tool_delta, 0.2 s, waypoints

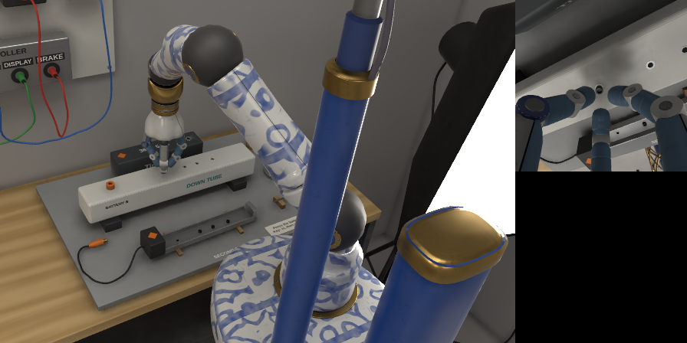R -125 843 1091, 0 100 0, 92 0 -40, 15, tips 0 -15 147, 14 8 147, -14 8 146. Base. Camera 1797, 7 61 79, 99 -11 0

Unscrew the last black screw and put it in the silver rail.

R501497500500500510500t500500500i500500500m500500501 B500500500
